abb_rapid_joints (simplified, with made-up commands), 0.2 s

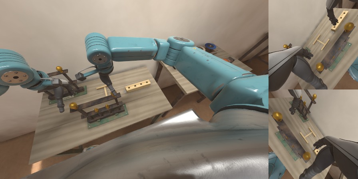R joints 79 13 -78 105 65 -102 75, 378 -4 346, -39 -13 -91, 90 15 -41, 96, tips 15 -12 123, 21 105 124, 4 106 126. L joints 72 50 -69 123 69 -97 57, 379 201 347, -39 13 -91, -90 15 41, 96, tips 15 12 123, 21 -106 124, 4 -107 126. Torso joints 423. Base. Head -21 57. Camera 100 -24 727, 51 -19 -84, -35 -94 0
T_ROB_R: MoveAbsJ [78.9,13.4,-78.0,105.2,65.3,-102.0,75.2], v10, fine, tool0;
T_ROB_R: g_MoveTo 96.0;
T_ROB_R: Set_thumb [14.9,-12.3,122.9];
T_ROB_R: Set_index [21.3,105.5,124.0];
T_ROB_R: Set_middle [4.0,106.4,125.6];
T_ROB_L: MoveAbsJ [72.5,49.9,-69.0,123.2,68.7,-97.2,56.6], v10, fine, tool0;
T_ROB_L: g_MoveTo 96.0;
T_ROB_L: Set_thumb [15.0,12.0,123.1];
T_ROB_L: Set_index [21.4,-105.9,124.2];
T_ROB_L: Set_middle [4.0,-106.5,125.7];
Set_torso [423.5];
Set_base [0.0,0.0,0.0];
Set_head [-20.6,57.2];

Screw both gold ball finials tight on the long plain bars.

T_ROB_R: MoveAbsJ [79.2,14.0,-78.6,105.3,65.8,-98.5,63.4], v20, fine, tool0;
T_ROB_R: g_MoveTo 88.5;
T_ROB_R: Set_thumb [14.9,-0.3,124.9];
T_ROB_R: Set_index [21.3,94.4,126.0];
T_ROB_R: Set_middle [4.0,99.4,125.6];
T_ROB_L: MoveAbsJ [71.9,50.0,-68.9,123.4,67.9,-98.1,61.5], v20, fine, tool0;
T_ROB_L: g_MoveTo 95.4;
T_ROB_L: Set_thumb [15.0,6.0,124.1];
T_ROB_L: Set_index [21.4,-99.9,125.2];
T_ROB_L: Set_middle [4.1,-99.5,124.7];
Set_base [-0.1,0.1,0.0];
Set_head [-20.5,57.2];
